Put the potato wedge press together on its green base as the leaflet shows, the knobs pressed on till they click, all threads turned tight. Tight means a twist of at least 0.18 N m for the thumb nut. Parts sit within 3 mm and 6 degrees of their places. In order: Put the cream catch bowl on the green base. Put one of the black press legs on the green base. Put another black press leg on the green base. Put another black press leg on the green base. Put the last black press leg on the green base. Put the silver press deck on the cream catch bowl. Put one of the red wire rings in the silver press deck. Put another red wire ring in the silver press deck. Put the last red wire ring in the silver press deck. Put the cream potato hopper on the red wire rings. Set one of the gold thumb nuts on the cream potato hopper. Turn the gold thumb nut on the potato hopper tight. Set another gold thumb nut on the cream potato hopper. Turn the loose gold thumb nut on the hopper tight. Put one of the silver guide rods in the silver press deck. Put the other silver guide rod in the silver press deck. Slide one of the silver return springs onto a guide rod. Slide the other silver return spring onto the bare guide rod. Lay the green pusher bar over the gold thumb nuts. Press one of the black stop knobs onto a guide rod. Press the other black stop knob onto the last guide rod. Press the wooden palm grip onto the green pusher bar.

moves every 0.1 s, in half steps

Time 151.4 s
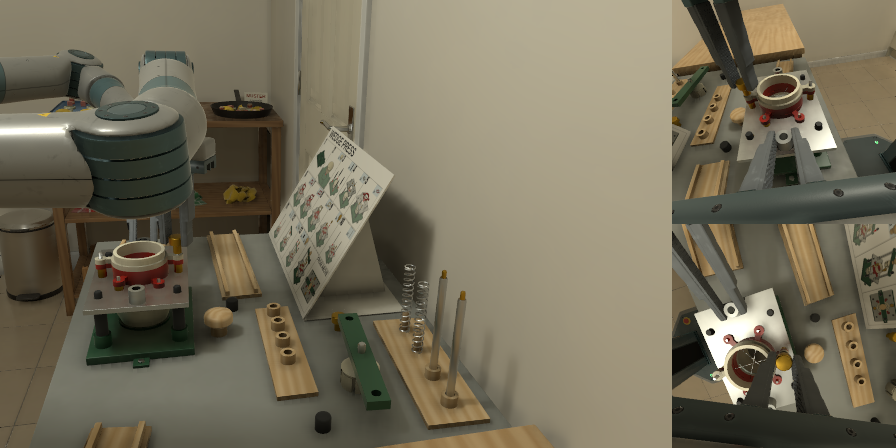C520 R437596479500600500598500479025e450539395 L417606498520557420403500476024e348546611

R499500498500508500494
R499500498500546500500e499490503
R499500498500588500500
R499500498500618500500
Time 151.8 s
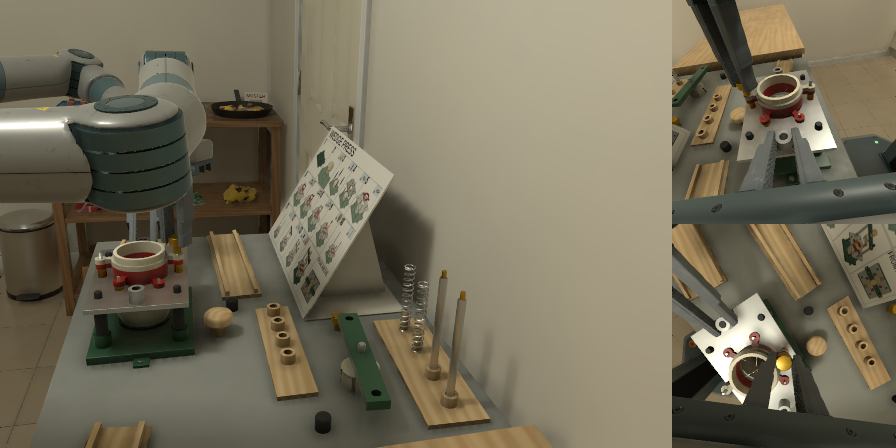C520 R437596479500600500585500448025e450537395 L417606498520557420403500476024e348545611

R499500498500630500500
R498500497500632500500
R498500497500632500500
R498500497500632500500
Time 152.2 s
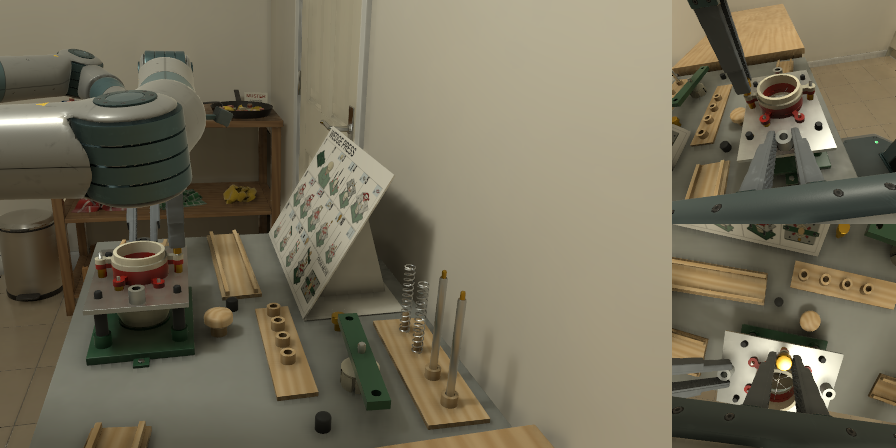C520 R437596479500600500520500402025e450536395 L417606498520557420403500476024e348545611

R498500497500632500500
R498500497500632500500e498486501
R498500497500632500500
R498500497500632500500
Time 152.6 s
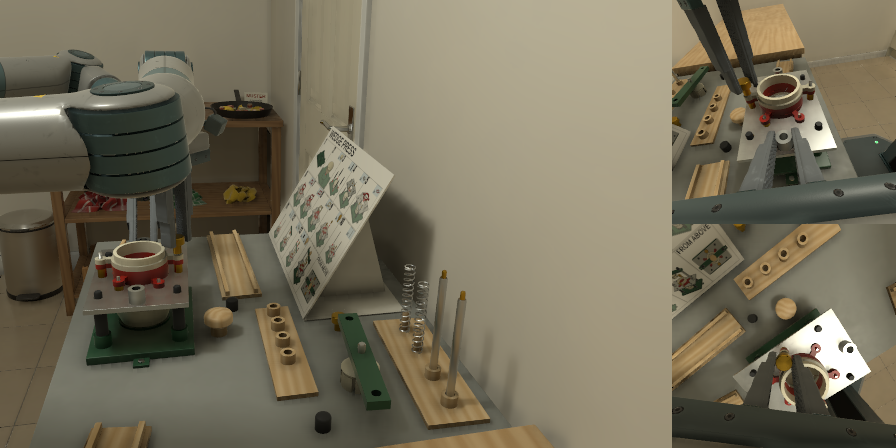C520 R437596479501600500441500419025e449534395 L417606498520557420403500476024e348546611

R498500497501632502500
R498500497501632502500
R498500497501632502500
R498500497500632500500
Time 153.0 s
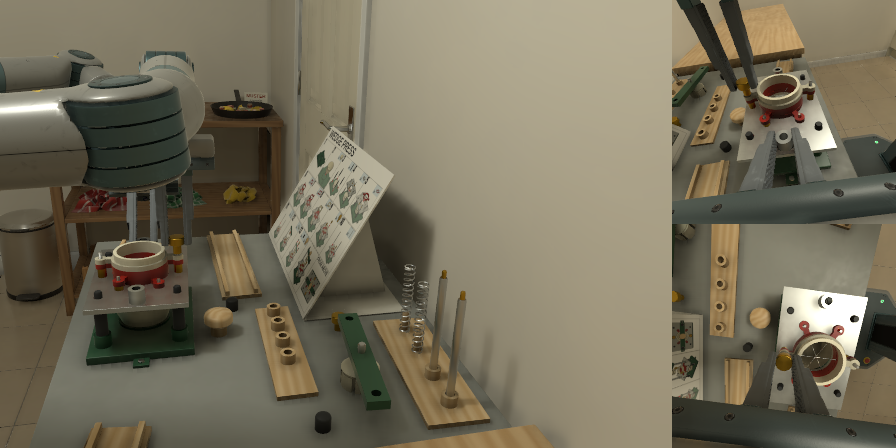C520 R437596479500600500401500488025e449532395 L417606498520557420403500476024e348546611

R498500497498632501500
R498500497498632501500e498482501
R498500497501632502500
R496500498501632502500
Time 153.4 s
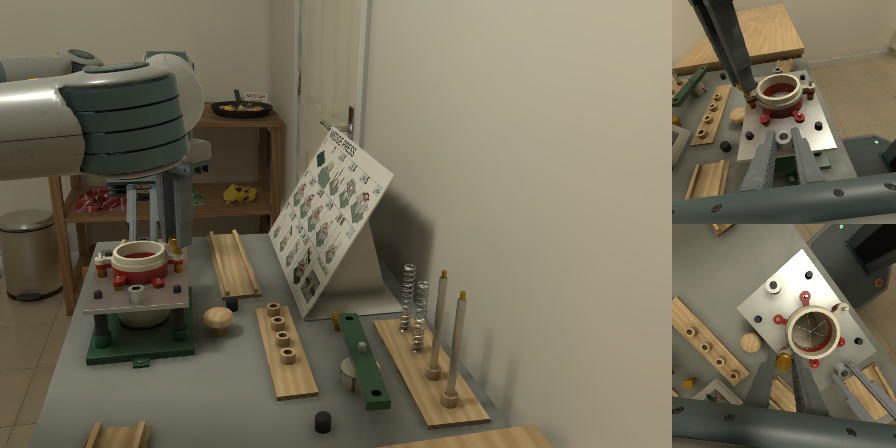C520 R437596479500600500424500565025e449529395 L417606498520557420403500476024e348545611

R496500498501632502500
R496500498501632502500
R496500498501632502500
R496500498501632502500
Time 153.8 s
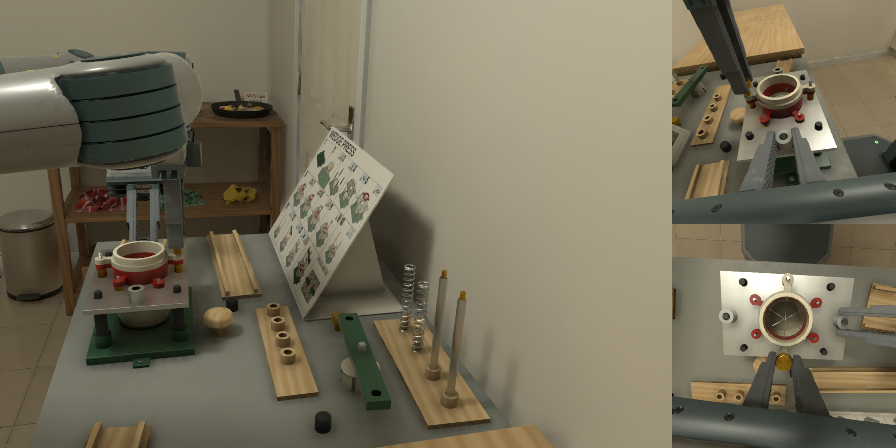C520 R437596479500600500496500600025e449527394 L417606498520557420403500476024e348545611

R496500498501632502500
R496500498501632502500e497480502
R496500498501624502510
R496500498500586500500
